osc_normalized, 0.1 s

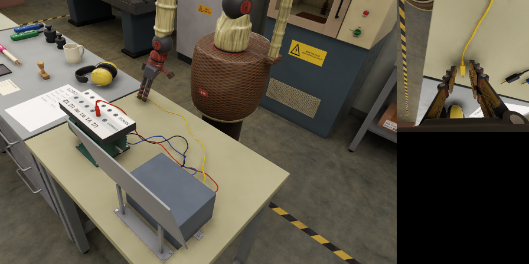R 405 -186 30, 15 -29 -94, 90 44 1, 30. Camera 1095 699 757, -60 -47 -65, -67 74 7

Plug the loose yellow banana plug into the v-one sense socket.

[0.001, 0.000, -0.015, 0.000, 0.000, 0.000, 1.00]
